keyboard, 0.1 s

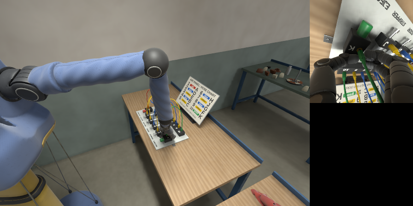R 83 936 908, 11 87 48, -74 -25 62, 9, tips 0 -17 158, 15 16 160, -15 14 159. Base. Camera 1847, -1 57 82, 100 2 0

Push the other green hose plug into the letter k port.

> a1 r5 s1 i1 q1 j1 z8
